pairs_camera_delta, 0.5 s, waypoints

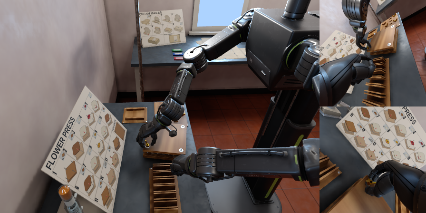R -51 159 883, -2 74 67, -99 7 -11, 24, tips 12 21 105, 20 58 106, 6 58 106, -8 34 53, -18 33 48. L 81 231 704, 0 79 61, 60 48 -63, 0, tips 28 -66 79, 24 -93 101, 4 -33 54, -8 -32 50, -18 -31 46. Base. Camera 736, 0 -79 -61

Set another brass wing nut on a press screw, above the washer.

R: position x=-1 y=-28 z=-21 grip=+1 thumb thumb_x=+0 thumb_y=+0 thumb_z=+0 index index_x=+0 index_y=+0 index_z=+0 middle middle_x=+0 middle_y=+0 middle_z=+0 ring ring_x=+0 ring_y=+0 ring_z=+2 little little_x=+0 little_y=+0 little_z=+1 | L: position x=+0 y=+0 z=+0 thumb thumb_x=+0 thumb_y=-1 thumb_z=+0 index index_x=+0 index_y=+0 index_z=+0 middle middle_x=+0 middle_y=+0 middle_z=+0 ring ring_x=+0 ring_y=+0 ring_z=+0 little little_x=+0 little_y=+0 little_z=+1 | base forward=+0 left=+0 turn_left=+0.0
